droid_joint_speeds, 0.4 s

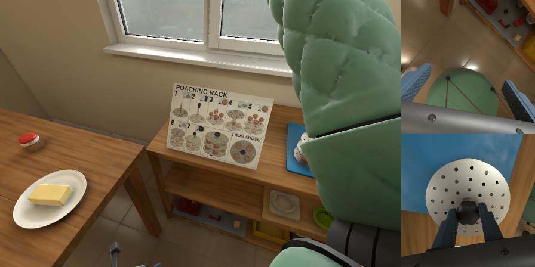R joints 125 7 121 124 74 45 -3, 415 -685 947, 1 0 -100, -93 37 -1, 32. L joints -33 5 -17 143 4 -90 4, 333 95 692, 27 -25 -93, -26 -95 18, 110. Torso joints 673. Base. Camera 134 -36 1438, 68 -29 -68, -39 -92 0

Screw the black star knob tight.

[-0.22, -0.12, -0.14, 0.00, 0.18, 0.28, 2.02, 1.00, 0.00, 0.00, 0.00, 0.00, 0.00, 0.00, 0.00, 0.00, 0.002, 0.000, 0.000, 0.000]
